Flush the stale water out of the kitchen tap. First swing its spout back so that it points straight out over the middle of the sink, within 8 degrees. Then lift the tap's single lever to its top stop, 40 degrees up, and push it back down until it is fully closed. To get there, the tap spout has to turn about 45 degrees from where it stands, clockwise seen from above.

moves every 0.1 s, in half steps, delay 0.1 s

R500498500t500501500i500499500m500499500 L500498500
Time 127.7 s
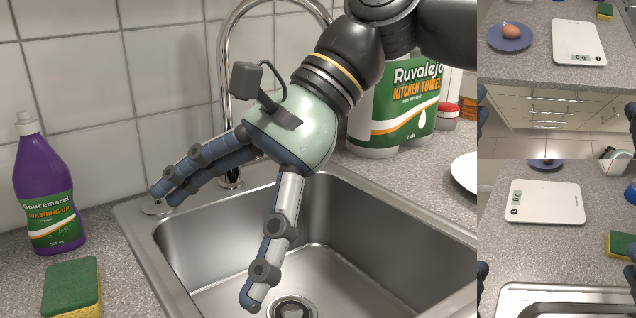C524 R490549322433567469446485583126t500425646i512574647m488574647e550511326 L456547207469563571588491547126t500575645i512426647m488426647e499511169

R506496509500504500500t500512500i500488500m500488500
R516492525500510498500
R533486550497520497500t500510499i500490499m500490499
R548482570496528493500t500507499i500490499m500490499
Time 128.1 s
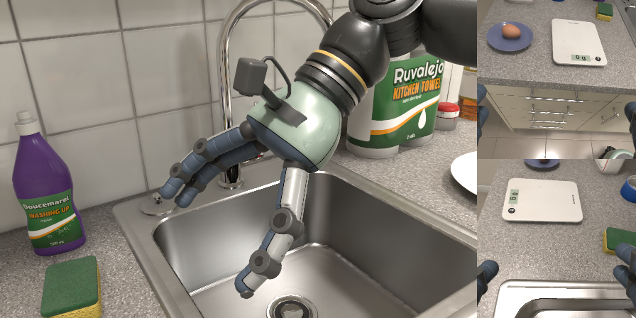C524 R491549324433568470448485584112t500435646i512564647m488564647e551510326 L456547207469563571588490547126t500575645i512426647m488426647e499511169

R565480587494534493500t500506500i500489500m500489500
R575478597494538491500t500506500i500488500m500488500
R585478601494540491500t500506500i500488500m500488500
R589478602496542491500t500507500i500488500m500488500
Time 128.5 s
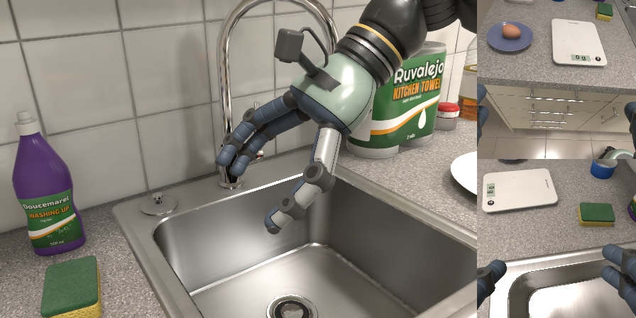C524 R503545340431570482467491594089t500444646i512549647m488549647e560507332 L456547207469563571588490547126t500575645i512426647m488426647e499511169

R592480599496542491500t500508500i500488500m500488500
R592480599496540491500t500509500i500495500m500495500
R592482599496540491500t500509500i500495500m500495500
R592482599496540491500t500509500i500496500m500496500
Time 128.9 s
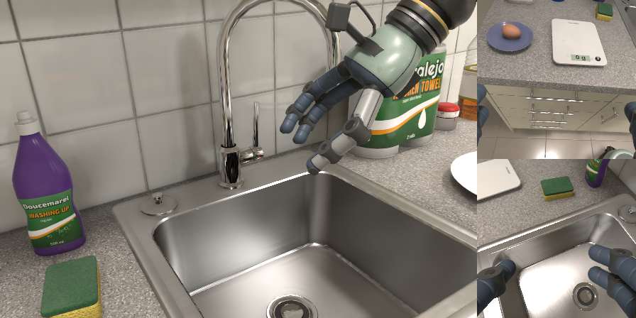C524 R519542357432573497490495599068t500453646i512538647m488538647e572503338 L456547207469563571588490547126t500575645i512426647m488426647e499511169

R590482599496542491500t500509500i500496500m500496500
R587482602494544491500t500503500i500496500m500496500
R581482604494546491500t500512498i500489498m500489498
R575482603494546491500t500504499i500497499m500497499
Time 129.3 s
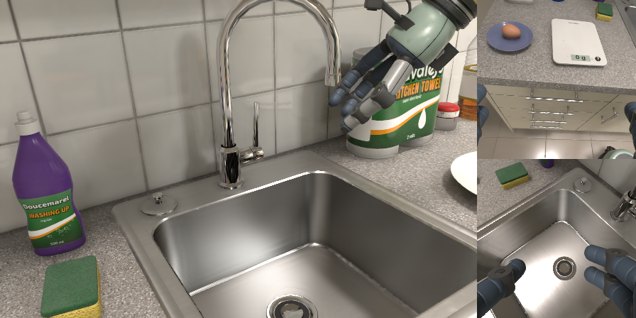C524 R534539375437577511515498599055t500462646i512534647m488534647e582499346 L456547207469563571588490547126t500575645i512426647m488426647e499511169

R562484602495546489500t500512498i500494499m500494499
R550482601495546489500t500498501i500505501m500505501
R532484595495546489500
R515484587496542491500
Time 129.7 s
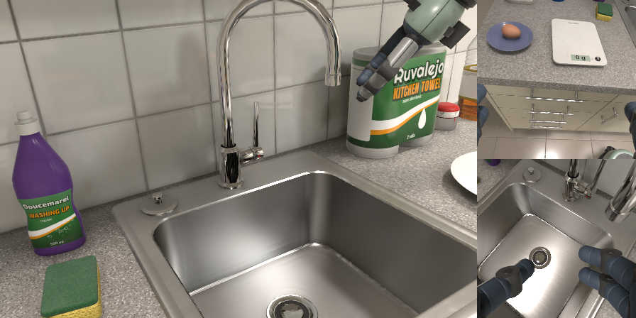C524 R545537394446581524542500591044t500469645i512530646m488530646e587495355 L456547207469563571588490547126t500575645i512426647m488426647e499511169

R503488569496536493500
R494490551499528494500
R493492531499518496500t500499500
hold
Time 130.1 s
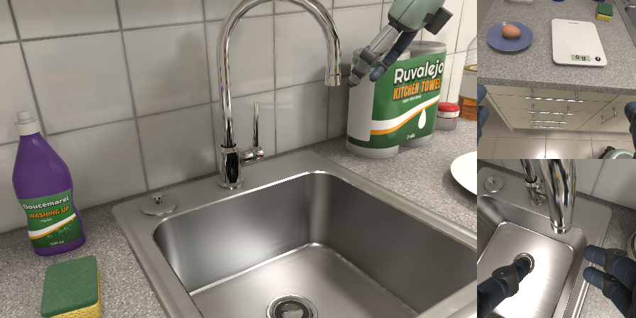C524 R546535405455583532558501581051t500466646i512533646m488533646e583491363 L456547207469563571588490547126t500575645i512426647m488426647e499511169

hold
hold
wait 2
R486500512t500505500i500495500m500495500
R472500521
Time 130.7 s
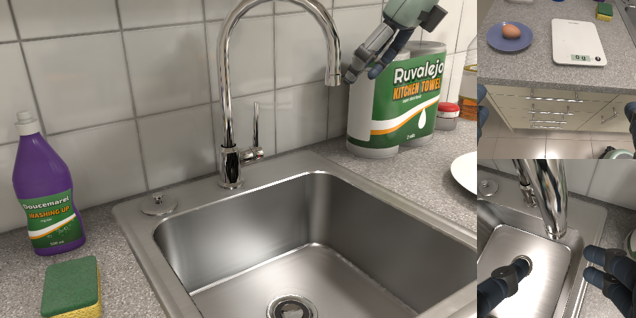C524 R546535407457584533561500579051t500465646i512533646m488533646e581490364 L456547207469563571588490547126t500575645i512426647m488426647e499511169

R461498532t500505500
R459498533t500504499i500497499m500497499
R466498529t500505500i500496500m500496500
R472498521t500512500i500489500m500489500
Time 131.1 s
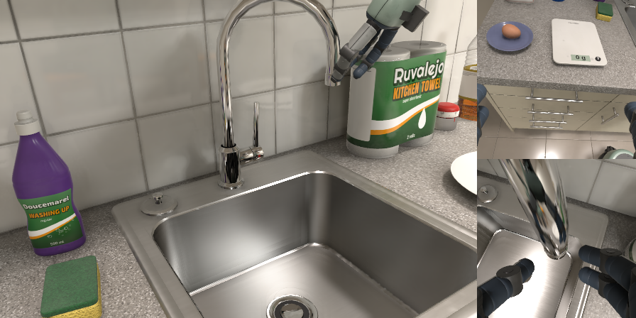C524 R540535411457584533561500579041t500471645i512529646m488529646e577490369 L456547207469563571588490547126t500575645i512426647m488426647e499511169

Rt500511500i500489500m500489500
Rt500511500i500488500m500488500
R498498500t500504498i500498499m500498499
Rt500508496i500496498m500496498
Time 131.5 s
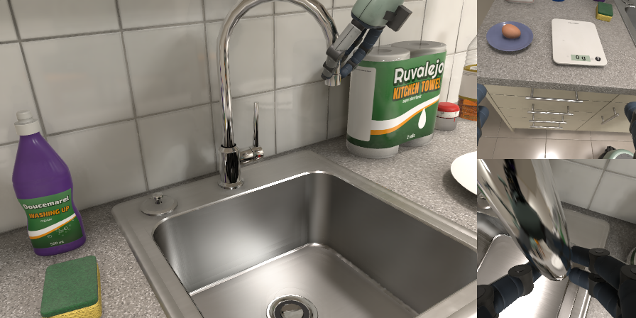C524 R537535414457584533561500579019t500482646i512518646m488518646e573490372 L456547207469563571588490547126t500575645i512426647m488426647e499511169

Rt500513494i500493496m500491496
Ri500492497
Rt500513495i500491497m500489496
R502494500
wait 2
R498494484
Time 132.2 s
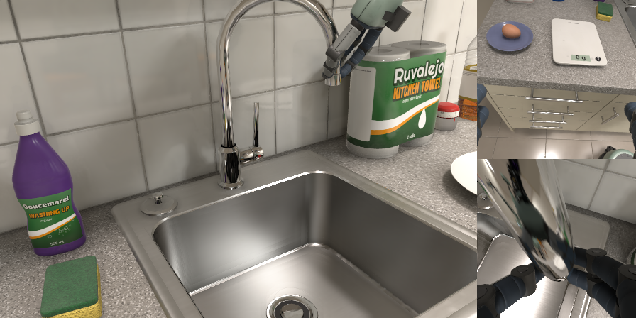C524 R537535414457584533561500579015t500484644i512516645m488517645e573490372 L456547207469563571588490547126t500575645i512426647m488426647e499511169

R492494467
R479494441
R467494426
R457494416
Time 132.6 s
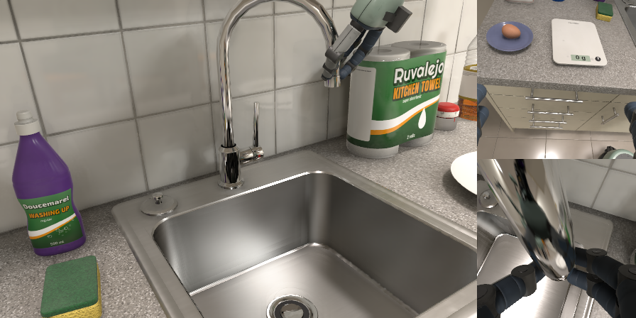C524 R535535410457584533561500579015t500484644i512516645m488517645e572490368 L456547207469563571588491547126t500575645i512426647m488426647e499511169

R447494418
R440496422
R433496428
R434496440
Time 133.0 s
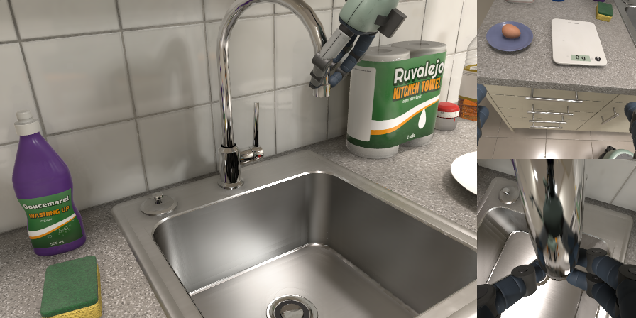C524 R528534396457584534562500579015t500484644i512516645m488516645e566490355 L456547207469563571588491547126t500575645i512426647m488426647e499511169

R439498453
R451498467
R464498478
R476498487
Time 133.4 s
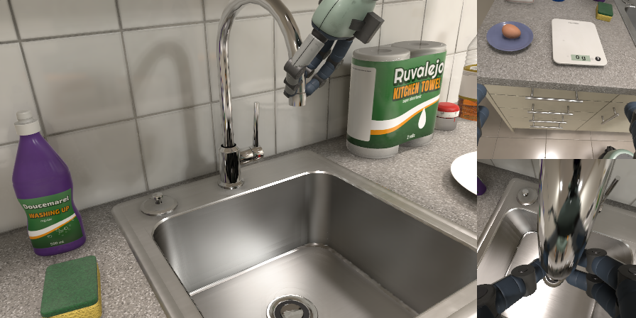C524 R518534387457584534562500579015t500484644i512516645m488516645e558490348 L456547207469563571588491547126t500575645i512426647m488426647e499511169

hold
Rt500514494i500490496m500492498
hold
hold
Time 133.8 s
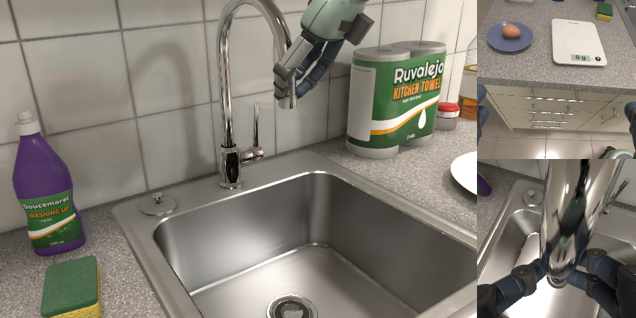C524 R515534385457584533562500579015t500484644i512516645m488516645e556490346 L456547207469563571588490547126t500575645i512426647m488426647e499511169

R500498500t500507497i500495498m500496499
R502498500t500499500i500499500m500499500
R504498499t500498500i500502500m500502500
R507500496t500496500i500504500m500504500
R519502487500500500500t500489500i500511500m500512501
R536506479500502500500t500488500i500511500
R562516476500504500500t500492500m500508501
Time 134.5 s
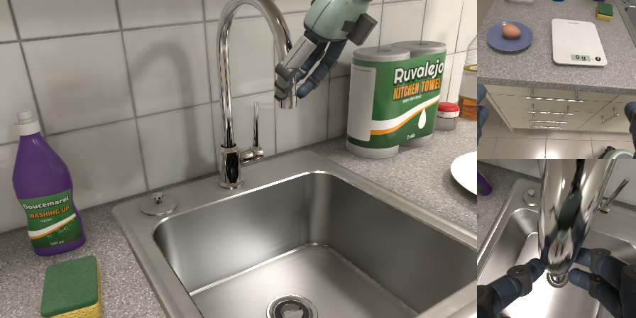C524 R516534384457584533561500579025t500478645i512521646m488520645e558490345 L456547207469563571588490547126t500575645i512426647m488426647e499511169

R582528480500506500500i500503501
R584540506500508500500t500499501m500502501
R572550534500508502500i500501501
R545552573500508500500t500504500i500497500m500497500
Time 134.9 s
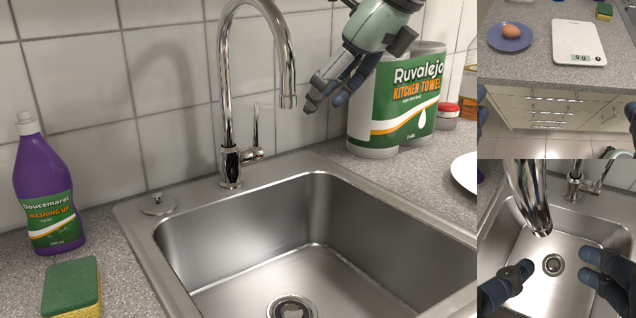C524 R526538381458584535563500578041t500470645i512529646m488528646e568494341 L456547207469563571588490547126t500575645i512426647m488426647e499511169

R519552600500508500500t500505500i500495500m500496500
R489544620t500502500i500498500m500499500
R467538626502506500500t500505499i500496499m500497499
R448528622502506500500t500503500i500496500m500496500
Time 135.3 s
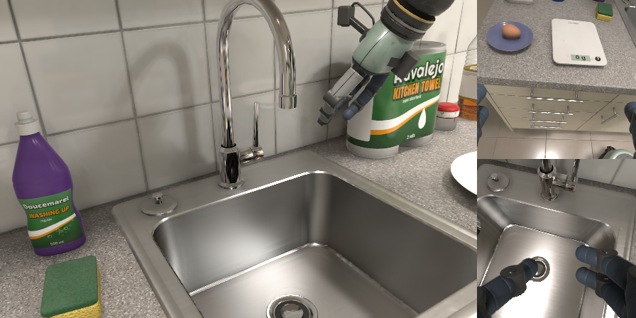C524 R533548396459583537567501574035t500474645i512526647m488526646e571501353 L456547207469563571588490547126t500575645i512426647m488426647e499511169

R436522617502506501500t500505499i500496499m500496500
R431514604502506501500t500501500i500498500
R431508587t500505499i500496499m500497499
R438504567t500499500i500501500m500501500
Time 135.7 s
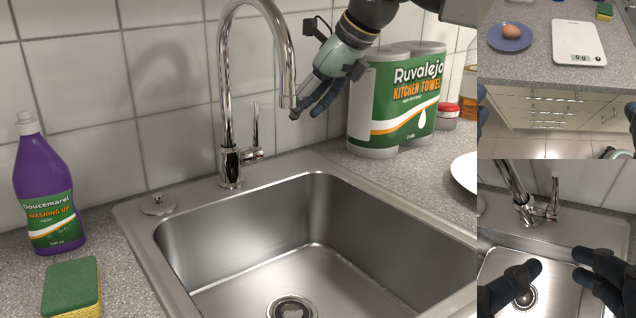C524 R523552417460583538569500572027t500478645i512522646m488522646e560505372 L456547207469563571588490547126t500575645i512426647m488426647e499511169

R449502545500502500500t500499501i500500501m500500501
R462500530500502500500i500501501
R472498519
R482498511
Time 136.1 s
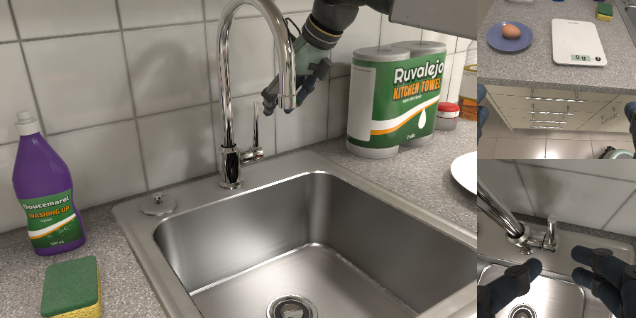C524 R514553427461583539570500571028t500477645i512522647m488522647e551505382 L456547207469563571588490547126t500575645i512426647m488426647e499511169

hold
hold
hold
R492504508t500504500i500495500m500496500
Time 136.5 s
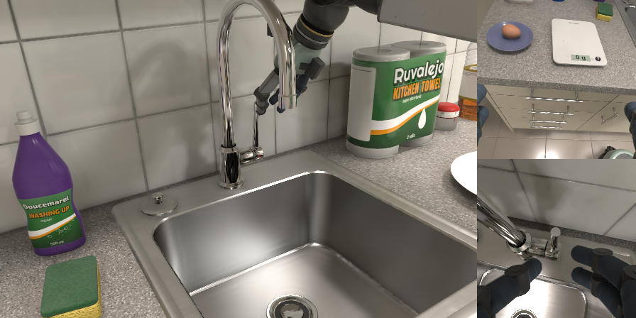C524 R511553428461583539571500571028t500477646i512522647m488522647e549505383 L456547207469563571588490547126t500575645i512426647m488426647e499511169

R482512519t500506498i500495498m500495498
R473518525t500503500i500496500m500496500
R472518528t500506498i500495499m500495499
R475516523t500503501i500497501m500497501
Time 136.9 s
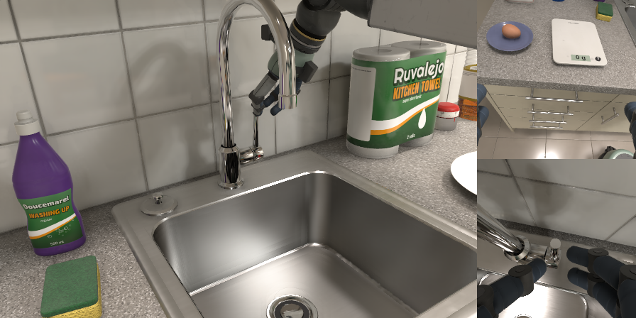C524 R508555431461583539571500571019t500482645i512518646m488518646e547507386 L456547207469563571588490547126t500575645i512426647m488426647e499511169

R482512517t500503500i500496500m500496500
Rt500503501i500496500m500496500
R495502503t500504500i500495500m500495500
Rt500508497i500494498m500494498
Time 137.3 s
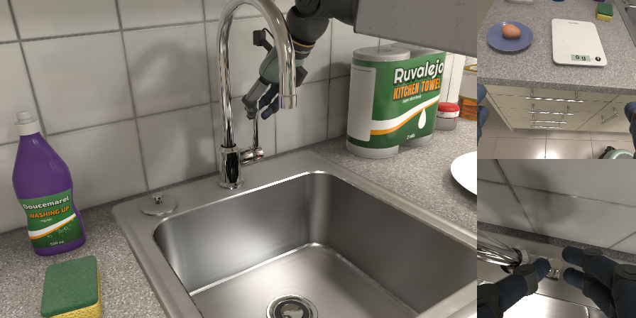C524 R505558434461583539571500571010t500486645i512513646m488513646e543509389 L456547207469563571588490547126t500575645i512426647m488426647e499511169

R500498500t500514493i500490495m500490495
Rt500521488i500485492m500485492
Rt500523486i500485492m500485492
Rt500524487i500485493m500484493
Rt500523487m500483492
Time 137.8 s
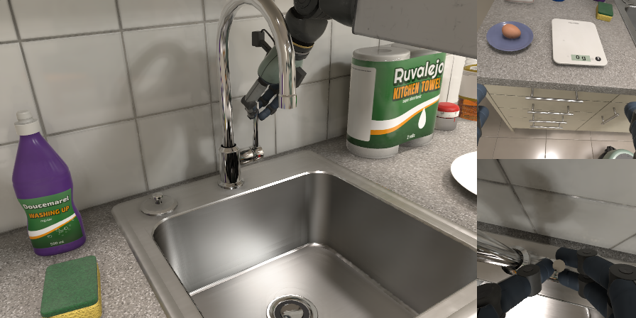C524 R505558434461583539571500571001t500490644i512507644m488508644e543509389 L456547207469563571588490547126t500575645i512426647m488426647e499511169

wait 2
R512498489
R518500475
R527506460
R532510453
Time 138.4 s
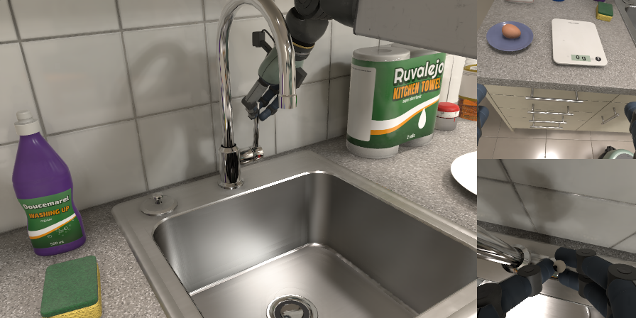C524 R505558433461583539571500571000t500490643i512506644m488509645e543509388 L456547207469563571588490547126t500575645i512426647m488426647e499511169

R532516453
R529520460
R525518469t500523487i500486493m500484492
R524516480500502500500
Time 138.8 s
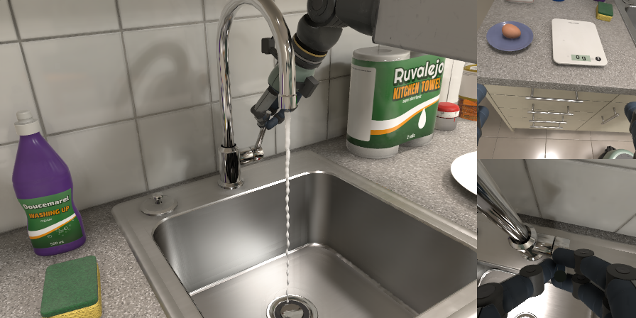C524 R509560425460583540570500571000t500493642i512504643m488499641e547511380 L456547207469563571588490547126t500575645i512426647m488426647e499511169

R521514485
R520512489
R518512491
R518510491
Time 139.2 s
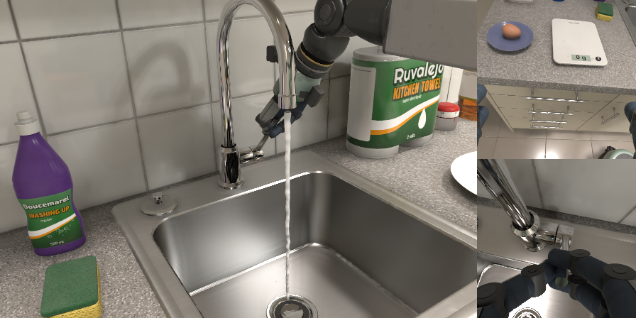C524 R510563422460582540571500571000t500494642i512501642m488499641e549514377 L456547207469563571588490547126t500575645i512426647m488426647e499511169

hold
R517508496
hold
hold
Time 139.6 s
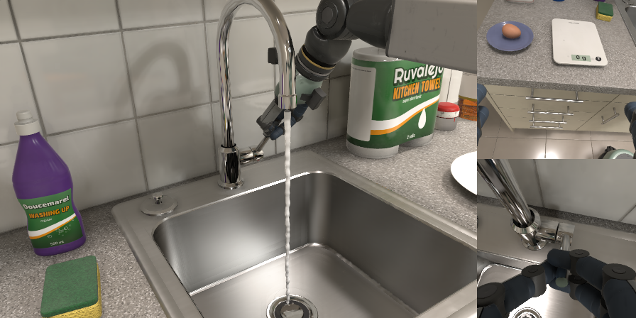C524 R511563421460582541571500571000t500494642i512500641m488499641e550514376 L456547207469563571588490547126t500575645i512426647m488426647e499511169

R512496505
R504486517
R496476534
R487466548i500491496
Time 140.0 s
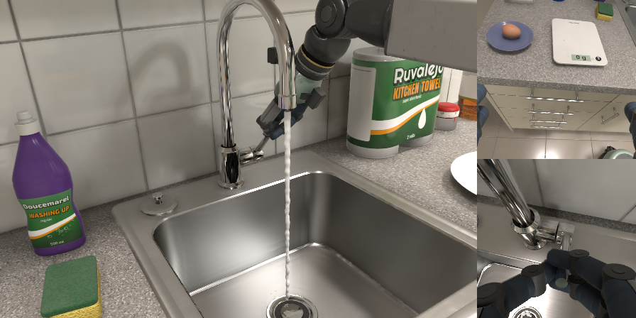C524 R511563422460583539570500571000t500494642i512499641m488499641e549514377 L456547207469563571588490547126t500575645i512426647m488426647e499511169

R483468556t500521488
R483474556m500492497
R486482551
R490488544i500490494
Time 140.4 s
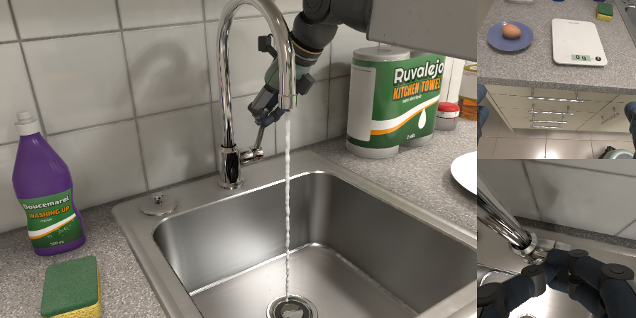C524 R507559428460583539571500571000t500494643i512500642m488497640e545510384 L456547207469563571588490547126t500575645i512426647m488426647e499511169

R495492536t500522487i500489494m500493497
R497494530
R498496527
R498496527
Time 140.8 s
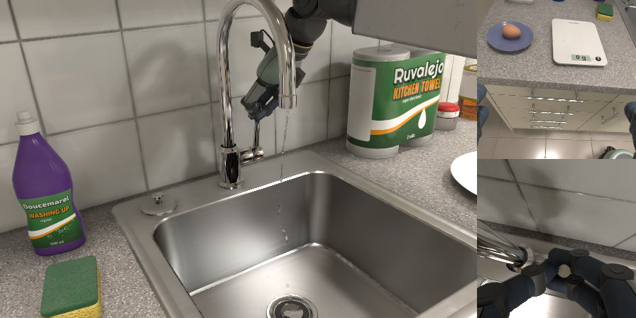C524 R504558433461583539571500571000t500494643i512501644m488496639e542509389 L456547207469563571588490547126t500575645i512426647m488426647e499511169

hold
hold
hold
R501496512
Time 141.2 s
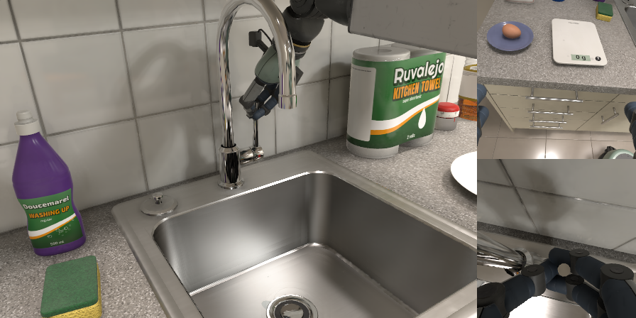C524 R504558434461584538571501571000t500494643i512501644m488495639e541509390 L456547207469563571588490547126t500575645i512426647m488426647e499511169

R499496504t500514493i500495496m500502502
R499496502t500496500i500510501m500517506
R501494504t500491502i500512502m500519507
R508484500500504500500t500481503i500519502m500530508
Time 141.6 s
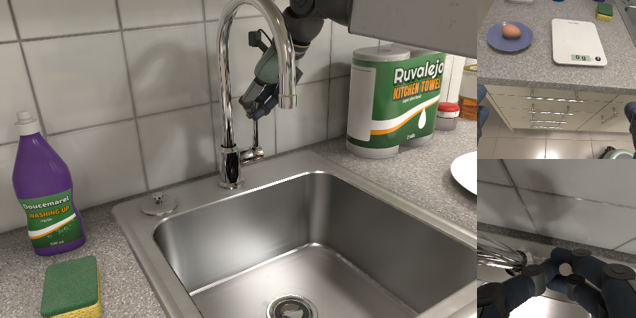C524 R504558434461583539571500571000t500494643i512503645m488496639e541509389 L456547207469563571588490547126t500575645i512426647m488426647e499511169

R521470493500508498500t500490502i500512501m500526508
R545462481497514497500t500488501i500514500m500533507
R568462465495518495500t500496500i500505500m500535506
R583470444493518496500t500485500i500514500m500524501
